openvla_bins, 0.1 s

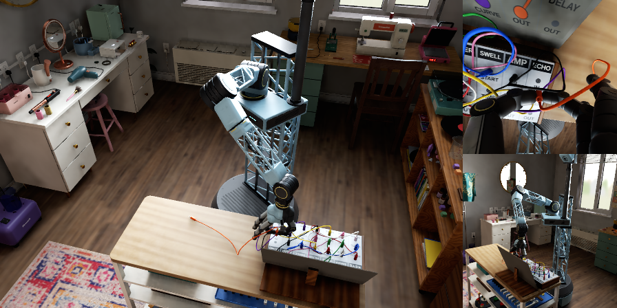R 199 351 1621, -6 79 61, -100 -9 2, 5, tips 0 -17 157, 30 95 176, 0 12 159, -30 95 176. Base. Camera 1410, 0 -77 -63

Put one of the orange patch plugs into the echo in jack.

127 131 130 128 122 123 0 128 128 128 128 128 128 128 128 128 128 128 128 128 128 128
